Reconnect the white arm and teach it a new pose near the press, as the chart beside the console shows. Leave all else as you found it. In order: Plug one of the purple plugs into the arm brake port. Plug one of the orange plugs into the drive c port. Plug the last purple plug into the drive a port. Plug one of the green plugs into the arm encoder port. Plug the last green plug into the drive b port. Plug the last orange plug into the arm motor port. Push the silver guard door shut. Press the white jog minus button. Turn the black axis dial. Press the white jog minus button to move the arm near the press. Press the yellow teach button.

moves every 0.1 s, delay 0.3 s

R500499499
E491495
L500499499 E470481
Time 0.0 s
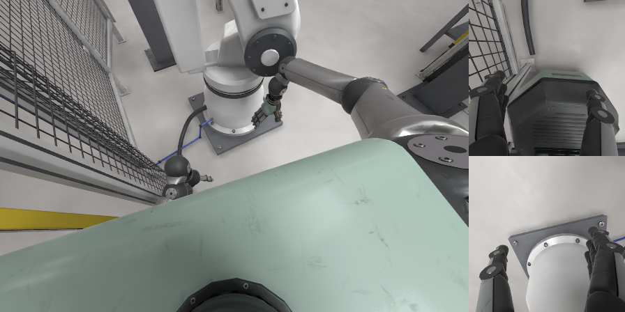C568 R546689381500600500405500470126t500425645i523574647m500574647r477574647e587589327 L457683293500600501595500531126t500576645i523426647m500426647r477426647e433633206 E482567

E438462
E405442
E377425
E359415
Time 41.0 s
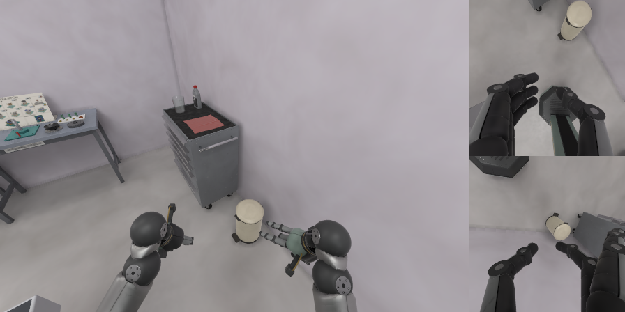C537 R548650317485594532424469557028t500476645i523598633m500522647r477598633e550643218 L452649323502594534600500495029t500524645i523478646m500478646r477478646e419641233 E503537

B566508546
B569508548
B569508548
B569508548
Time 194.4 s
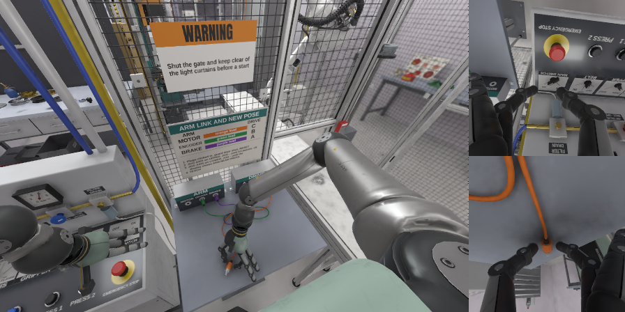C542 R498690303479588458589500454028t500476645i523603629m500523646r477603629e569576338 L406640298487594532407500462029t500525645i523399631m500477647r477401632e362547232 E478542

Rt500498501
hold
R501500500
hold
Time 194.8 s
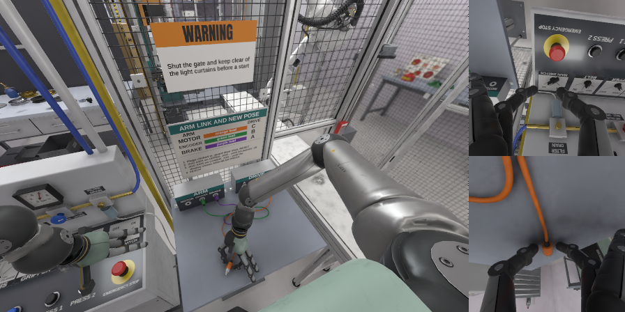C542 R498691303478588458589500454028t500477644i523603629m500522646r477603629e569577338 L406640298487594532407500462029t500525645i523399631m500477647r477401632e362547233 E478542

hold
R501501500
Rt500501500m500499500
R501502500t500504500m500496500
Rt500504500m500496500
Rt500504500m500496500
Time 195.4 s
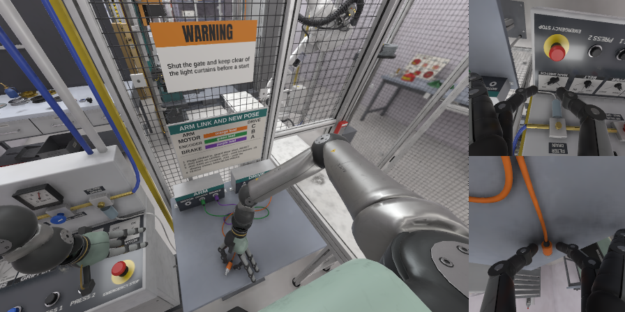C542 R498691303478588458589500454028t500476645i523603629m500522646r477603629e569577338 L406640298487594532407500462029t500525645i523399631m500477647r477401632e362547233 E478542

Rt500504500m500496500
Rt500504500m500496500
Rt500504500m500496500
Rt500505500m500495500
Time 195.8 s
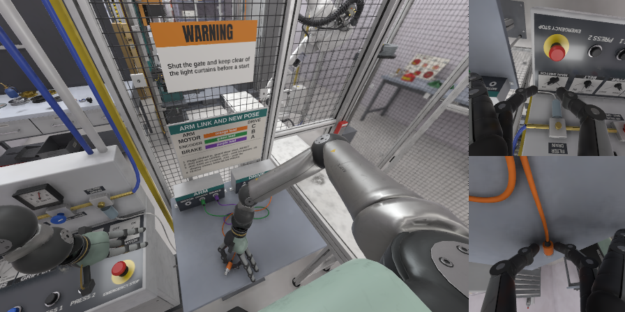C542 R498691303478588458589501454022t500479645i523603629m500518646r477603629e569577338 L406640298487594532407500462029t500525645i523399631m500477647r477401632e362547233 E478542

Rt500505500m500495500
Rt500505500m500498500
Rt500506498m500492497r500499501
Rt500516493i500497503m500476488r500495505
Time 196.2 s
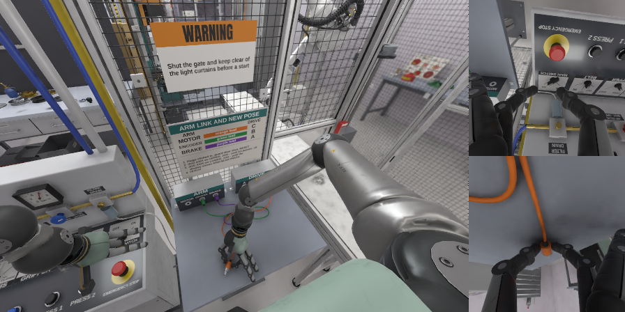C542 R498691303478588458589501454015t500481645i523603629m500514647r477603629e569577338 L406640298487594532407500462029t500525645i523399631m500477647r477401632e362547233 E478542

Rt500526486i500494505m500463476r500494505
Rt500527485i500492506m500461474r500494505
R503500499t500528485i500494505m500461474r500494505
R502493499t500527486i500494505r500494505
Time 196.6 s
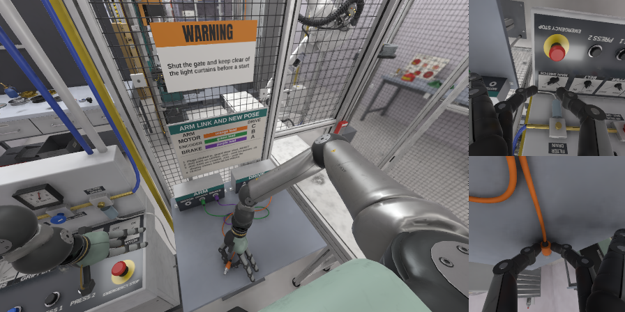C542 R498691303478588458589501454011t500483645i523601630m500512646r477600631e569577338 L406640298487594532407500462029t500525645i523399631m500477647r477401632e362547233 E478542

R501485499i500493505r500493505
R500476499t500521490m500467481r500494504
R501474498t500516493i500495503m500475487r500495503
R501482499t500512496i500495503m500481491r500495503
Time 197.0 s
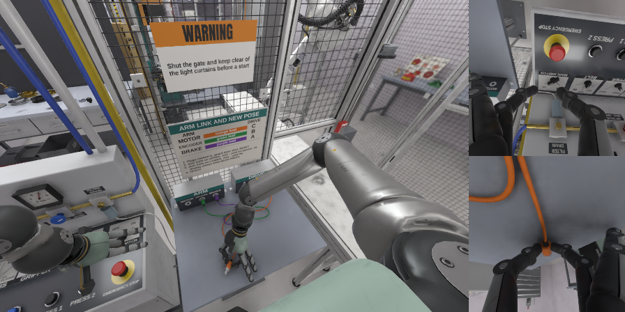C542 R498689303479588458589500454010t500484644i523594637m500512646r477593637e570576338 L406640298487594532407500462029t500525645i523399631m500477647r477401632e362547232 E478542

Ri500495503r500495503
hold
hold
hold
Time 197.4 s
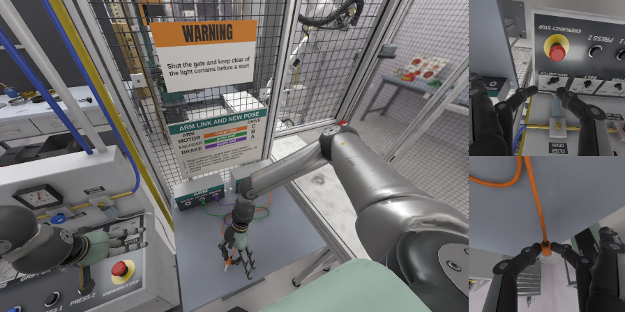C542 R498681303479588458589500454011t500483644i523586641m500512646r477587641e572571339 L406640298487594532407500462029t500525645i523399631m500477647r477401632e362547233 E478542

R498493501500503500500
R494485504500506500500
R489476508500511500500
R486472511501515500500
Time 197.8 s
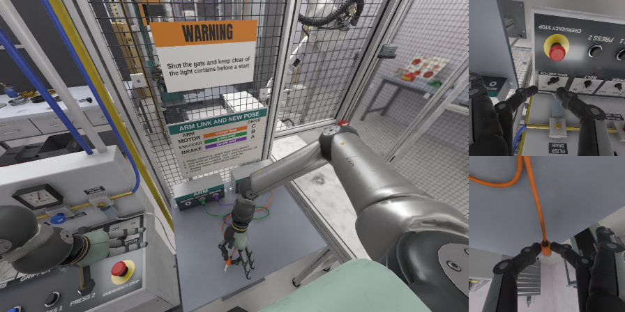C542 R498681303479588458589500454011t500483645i523584643m500512646r477584643e572571339 L406640298487594532407500462029t500525645i523399631m500477647r477401632e362547232 E478542

R485476512501517500500
R487485511500519499500e507495499
R489493510500519499500e504499499
R489498508500518500500e503502499
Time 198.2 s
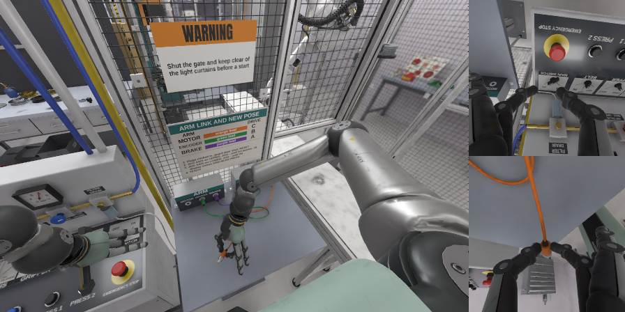C542 R492671307471588463579500438011t500483645i523584643m500512646r477584643e576567338 L406640298487594532407500462029t500525645i523399631m500477647r477401632e362547232 E478542

R489500507500518500500e504507498
R490500508500519500500e502508498
R490500508501519500500
R490501507501519500500
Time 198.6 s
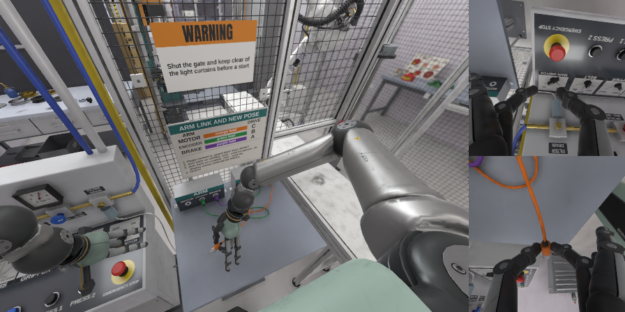C542 R487669312463589472558499419011t500483645i523584643m500512646r477584643e578567338 L406640298487594532407500462029t500525645i523399631m500477647r477401632e362547232 E478542

R489500507500519500500
R489500508500519499500
R489500508501518499500
R489501507501518500500
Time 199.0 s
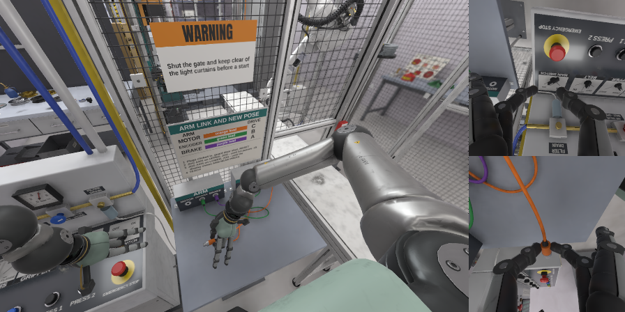C542 R482669316457589484533499406011t500483645i523584643m500512646r477584643e579570337 L406640298487594532407500462029t500525645i523399631m500477647r477401632e362547232 E478542

R489500507501519500500
R490500508500519500500e487504502
R489500508500519500500
R489500508501519499500
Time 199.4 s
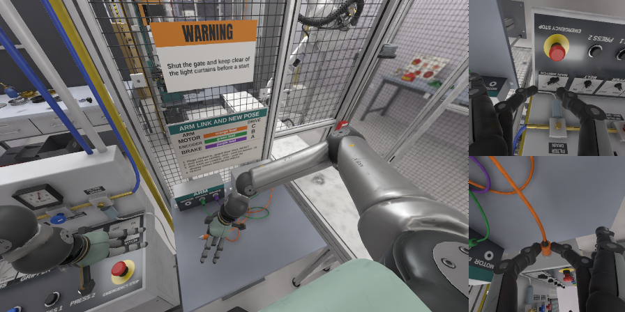C542 R477670320455589497505499400011t500483645i523584643m500512646r477584643e577573337 L406640298487594532407500462029t500525645i523399631m500477647r477401632e362547232 E478542

R489500507500519499500
R489500507500518500500
R489500507500519500500
R489500507500519499500
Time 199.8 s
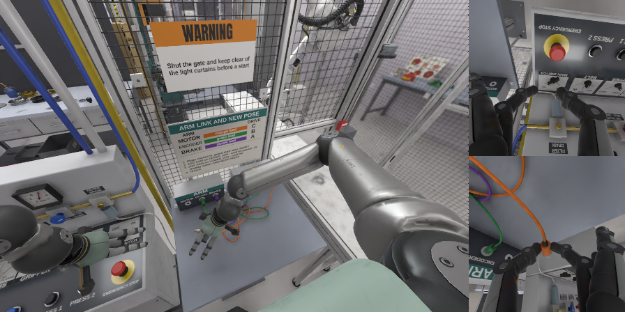C542 R472670324457590510477500403011t500483645i523584643m500512646r477584643e570575338 L406640298487594532407500462029t500525645i523399631m500477647r477401632e362547232 E478542

R489500508500519499500
R489500508500519500500t500515494m500479490
R489500508500519500500t500514494m500481491e473504499
R490500507500519499500
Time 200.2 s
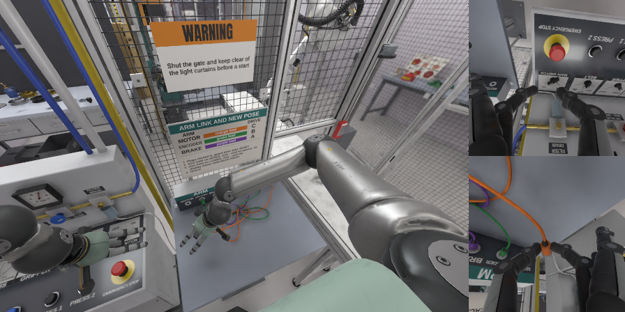C542 R467670328462590521451499413011t500483645i523584643m500512646r477584643e562578339 L406640298487594532407500462029t500525645i523399631m500477647r477401632e362547232 E478542

R489500507500519499500t500515494m500479490
R489500508500519499500
R489500508500519500500t500514494m500480491
R489500509500519500500t500513495m500481492
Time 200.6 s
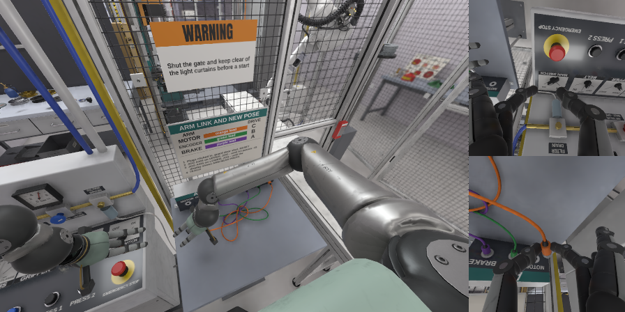C542 R462671332470591530428499431011t500483645i523584643m500512646r477584643e551580338 L406640298487594532407500462029t500525645i523399631m500477647r477401632e362547232 E478542

R488505514501517499500
R486509520501514499500m500481491
R488514524500509500500t500516493m500477488
R490516525500504501500t500519491m500473485
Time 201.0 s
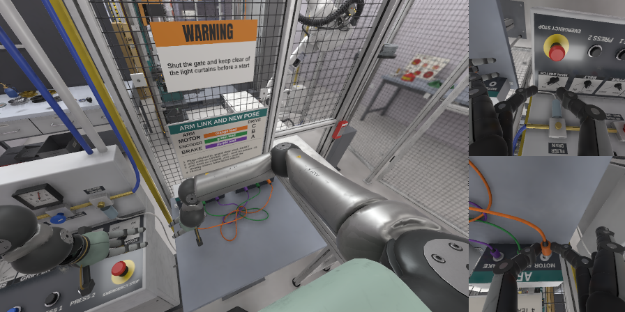C542 R457671337480591537411499454011t500483645i523584643m500512646r477584643e539583336 L406640298487594532407500462029t500525645i523399631m500477647r477401632e362547232 E478542

R493515522t500522490m500469483e492501497
R495511516t500524488m500466480
R497504509t500526486m500463476
R500501501500500500500t500525487m500464477
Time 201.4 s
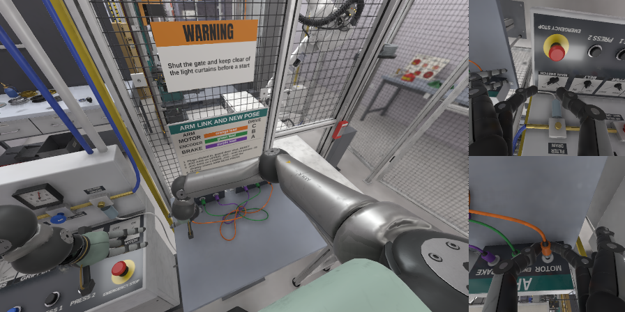C542 R452678347485591539407500464011t500483645i523584643m500512646r477584643e532586333 L406640298487594532407500462029t500525645i523399631m500477647r477401632e362547233 E478542

Rt500520491i500498501m500472485r500498501
Rt500513495m500480491
Rt500512495m500481491
hold
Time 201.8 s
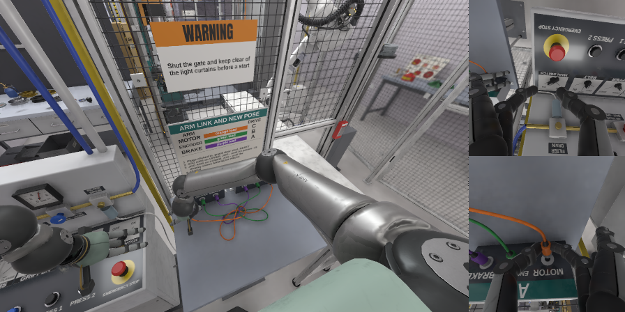C542 R450680351485591539407500464010t500484644i523583643m500512646r477584643e530586332 L406640298487594532407500462029t500525645i523399631m500477647r477401632e362547232 E478542

Rt500513495m500481491
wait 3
R501499502501500501500
R500499504
R499499505502500501500
R499499504
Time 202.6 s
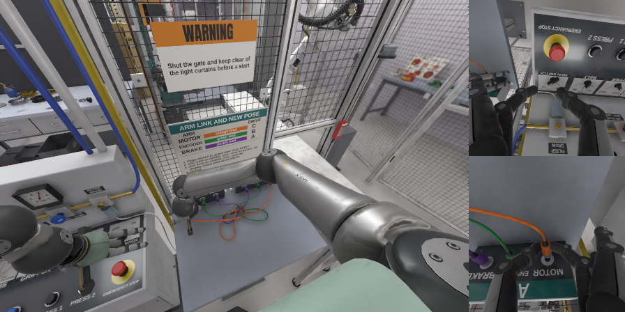C542 R450680351485591539407500464011t500483645i523582644m500512646r477582644e530586332 L406640298487594532407500462029t500525645i523399631m500477647r477401632e362547232 E478542

R499499504
R499499505
R499499505
R500499503
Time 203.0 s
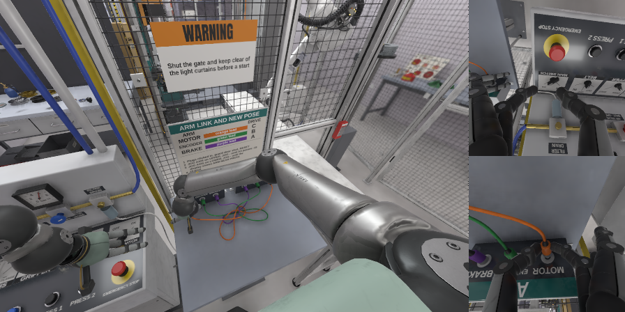C542 R450680353484590541407500464011t500483645i523582644m500512646r477582644e530586332 L406640298487594532407500462029t500525645i523399631m500477647r477401632e362547232 E478542

hold
Rt500514494m500480491
Rt500516493m500478489
Rt500513494m500481491
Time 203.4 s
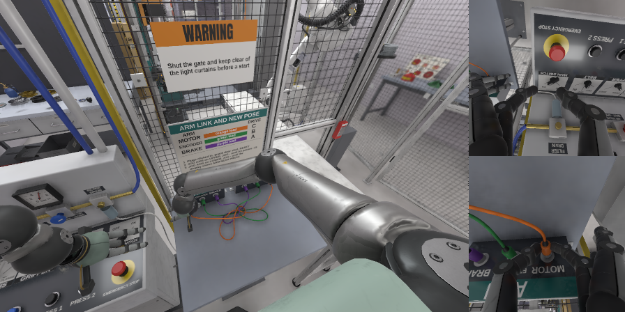C542 R449680355484590541407500464011t500483645i523582644m500512646r477582644e529586332 L406640298487594532407500462029t500525645i523399631m500477647r477401632e362547232 E478542

Rt500516493m500477489
Rt500519492m500473486
R500499501t500522489m500468481
R500499504t500525487m500465478
R499499505500499500500t500528485m500461474
R499498507
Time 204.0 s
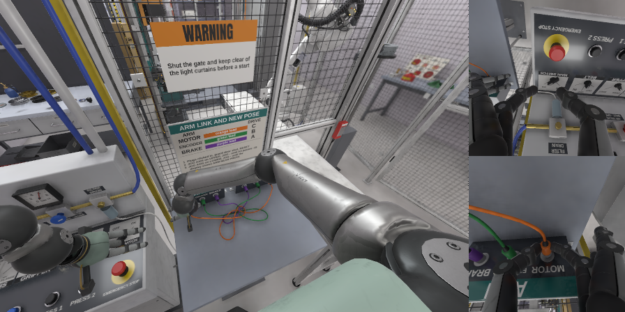C542 R449680355484590541407500464011t500483644i523582644m500512646r477582644e529586332 L406640298487594532407500462029t500525645i523399631m500477647r477401632e362547232 E478542

R498499507500499500500
R498498508501499501500t500527486
R498498509501499501500
R497498511
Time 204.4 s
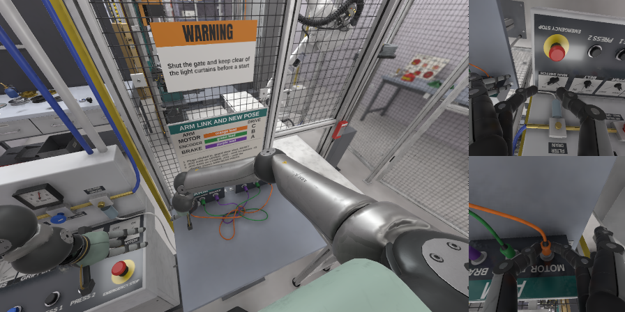C542 R448680357484590541407500463010t500484644i523582644m500512646r477582644e529585333 L406640298487594532407500462029t500525645i523399631m500477647r477401632e362547233 E478542

R496498512501499500500
hold
R498497508501500501500
hold
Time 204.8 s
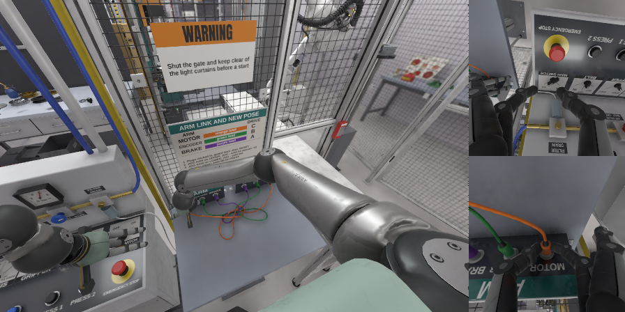C542 R447681359483590540408500462010t500484644i523582644m500512646r477582644e528585333 L406640299487594532407500462029t500525645i523399631m500477647r477401632e361547233 E478542

hold
R499498505
R501498502
R502498499
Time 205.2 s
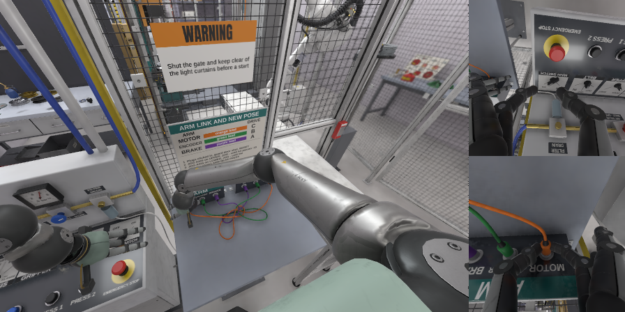C542 R447681359483590540408500461010t500484644i523582644m500512646r477582644e528585333 L406640299487594532407500462029t500525645i523399631m500477647r477401632e361547233 E478542

R502498496
R502499496
hold
Rt500524488m500464477
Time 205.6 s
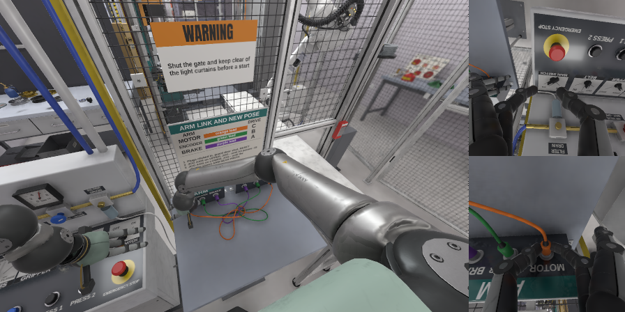C542 R448681357483590541408500461010t500484644i523582644m500512646r477582644e529585332 L406640298488594532407500462029t500525645i523399631m500477647r477401632e362547233 E478542

Rt500525487m500463475
R501499499500500500500t500527486m500461474
hold
hold
